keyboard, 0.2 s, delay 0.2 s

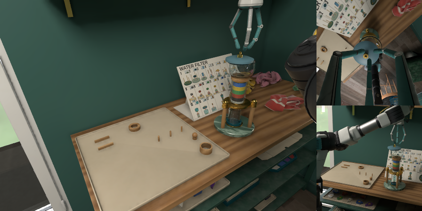R 340 184 817, 0 100 0, 71 0 -71, 32, tips 0 -22 200, 19 11 199, -19 11 199. Base. Camera 575, -3 47 88, 100 6 0

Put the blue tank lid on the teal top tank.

> a5 f1 s3
